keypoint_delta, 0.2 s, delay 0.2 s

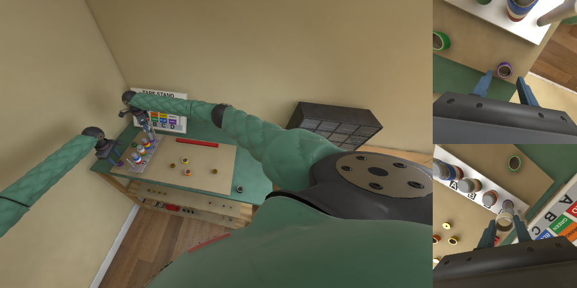R -441 641 665, 0 100 -1, -58 1 82, 37. L -601 730 489, 0 100 0, 0 0 -100, 52. Base. Camera 1618, 1 77 64, 100 -1 0

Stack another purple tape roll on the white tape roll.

R494498507496500508502500493 L500500500 B500500500
